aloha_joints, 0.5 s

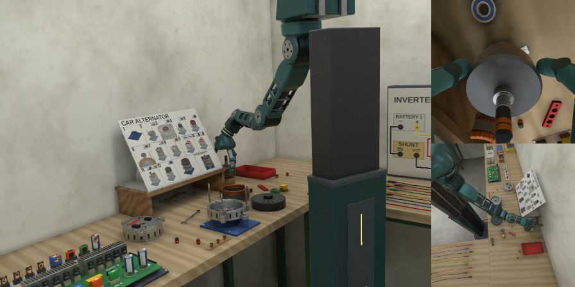R joints 6 39 52 36 -72 115, 622 6 88, 0 0 -100, -60 -80 0, 85, tips 0 -50 152, 44 26 152, -45 26 153. Torso joints 810. Base. Camera -1051 967 552, 86 -47 -18, -49 -87 -6
[0.101, 0.676, 0.910, 0.621, -1.248, 2.011, 0.58, 0.000, -0.050, 0.152, 0.044, 0.026, 0.152, -0.045, 0.026, 0.153, 0.810, 0.000, 0.000, 0.000]

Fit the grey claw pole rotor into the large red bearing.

[0.101, 0.654, 1.029, 0.606, -1.325, 2.067, 0.44, 0.000, -0.005, 0.135, -0.010, -0.006, 0.122, 0.010, -0.005, 0.123, 0.810, 0.000, 0.000, 0.001]
